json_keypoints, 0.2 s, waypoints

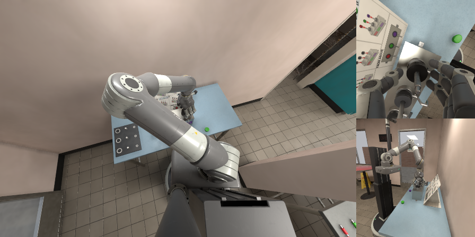R 465 103 171, -1 -2 -100, -80 -60 2, 68, tips 0 -43 176, 30 40 178, 0 48 178, -30 40 177. Base. Head 0 63. Camera 3 157 944, 45 0 -89, -1 -100 0
{"arm": {"points": [465.9, 104.6, 290.6, 500.3, 128.8, 170.0, 429.9, 76.5, 171.3], "thumb": [0.0, -43.4, 175.9], "index": [30.3, 39.9, 177.9], "middle": [0.0, 47.7, 178.3], "ring": [-30.3, 40.0, 177.4]}, "base": [0.0, 0.0, 0.000], "head": [-0.008, 1.102]}

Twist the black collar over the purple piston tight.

{"arm": {"points": [463.0, 100.7, 290.9, 487.7, 134.7, 171.0, 439.3, 67.1, 170.7], "thumb": [0.0, -44.6, 176.0], "index": [30.3, 41.0, 178.0], "middle": [0.0, 41.9, 178.3], "ring": [-30.3, 41.9, 177.6]}}
